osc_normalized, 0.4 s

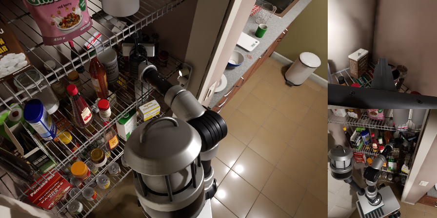R 642 268 586, 96 6 -26, 6 -100 0, 0. Camera -187 204 1248, 54 -7 -84, 0 -100 8

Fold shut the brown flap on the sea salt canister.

[-0.070, -0.129, 0.073, -0.001, 0.029, 0.001, 1.00]
